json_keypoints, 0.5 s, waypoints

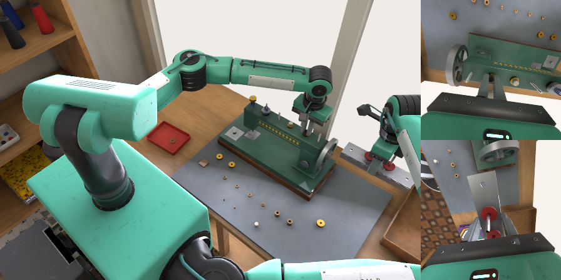R 636 -324 311, 0 0 -100, 100 1 0, 48. L 683 -85 241, 0 1 -100, -2 100 1, 11. Base. Camera -33 -382 1068, 44 47 -76, 68 -73 -6
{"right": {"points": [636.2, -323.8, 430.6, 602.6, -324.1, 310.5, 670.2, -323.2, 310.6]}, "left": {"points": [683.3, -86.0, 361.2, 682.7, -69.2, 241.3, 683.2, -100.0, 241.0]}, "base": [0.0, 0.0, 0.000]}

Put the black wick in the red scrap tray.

{"right": {"points": [635.6, -323.7, 431.6, 607.1, -324.2, 311.5, 664.7, -323.4, 311.6]}, "left": {"points": [680.6, -79.6, 422.9, 680.3, -68.5, 302.9, 680.7, -88.5, 302.8]}}
